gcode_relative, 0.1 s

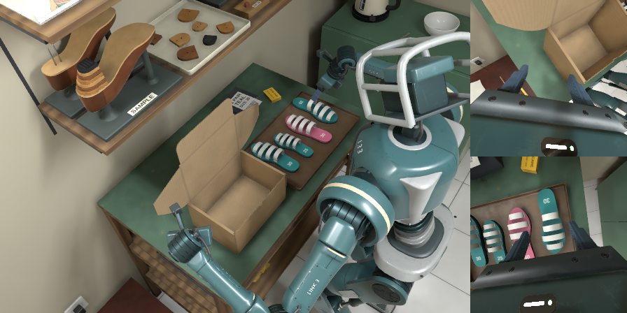R 448 -312 121, 40 0 -92, 1 -100 0, 78. L 400 440 189, 43 -44 -79, -71 -71 1, 78. Base. Camera -142 783 1250, 45 -45 -77, -78 -62 -9

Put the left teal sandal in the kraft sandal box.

T1 G91 G1 X3.0 Y-1.0 Z-7.4 A0.0 B0.2 C0.2 S72.8
